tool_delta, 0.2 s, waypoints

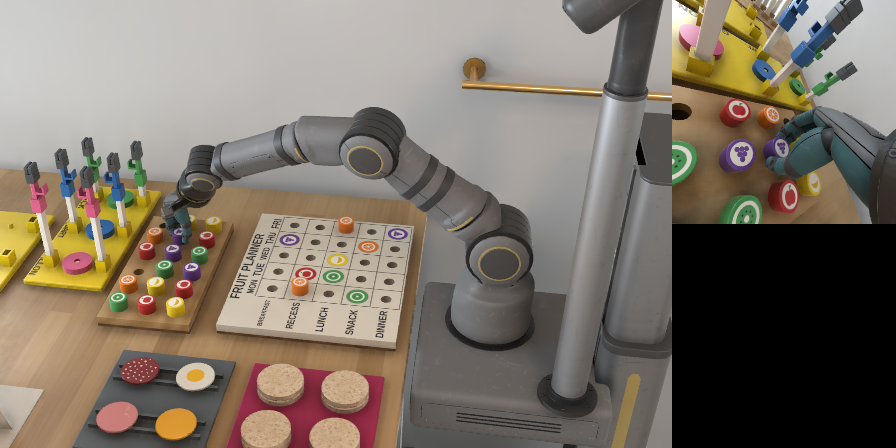R -296 943 1370, 0 100 0, -60 0 80, 24, tips 13 22 104, 20 58 105, 5 58 105. Base. Camera 984, 0 56 83, 100 1 0

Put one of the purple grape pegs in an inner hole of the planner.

R498499476500500500485t501512497i499492498m500493498 B500500500
